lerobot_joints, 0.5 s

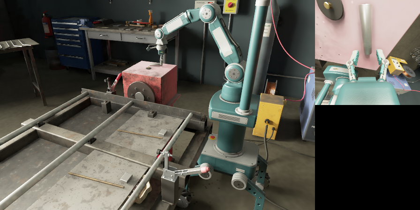R joints 9 26 93 0 61 -29, 540 -81 975, 0 1 -100, 34 -94 -1, 42. Base. Camera -111 1343 1460, 39 -80 -46, -90 -43 -2
{"j1.pos": 9.0, "j2.pos": 26.3, "j3.pos": 92.9, "j4.pos": 0.4, "j5.pos": 60.9, "j6.pos": -29.3, "grip.pos": 60, "forward.pos": 0.0, "left.pos": 0.0, "turn_left.pos": 0.0}

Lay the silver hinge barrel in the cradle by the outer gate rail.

{"j1.pos": 9.1, "j2.pos": 27.0, "j3.pos": 93.7, "j4.pos": 0.5, "j5.pos": 59.2, "j6.pos": -29.4, "grip.pos": 60, "forward.pos": 0.1, "left.pos": 0.0, "turn_left.pos": 0.0}
